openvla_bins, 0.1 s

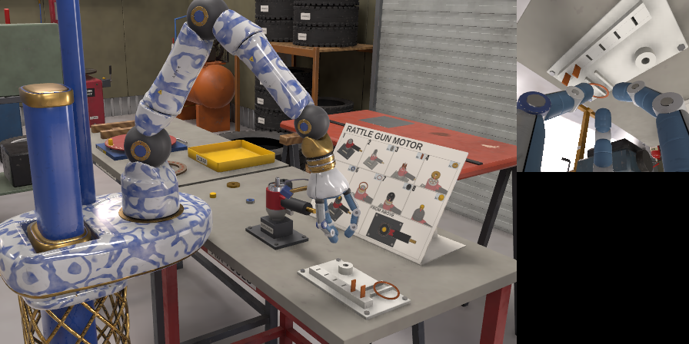R 176 134 1254, 25 95 20, 62 -32 72, 24, tips 0 -20 147, 17 10 147, -17 10 147. Base. Camera 637, 0 -95 -30

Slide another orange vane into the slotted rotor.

132 139 121 135 137 143 43 128 128 128 128 128 128 128 128 128 128 128 128
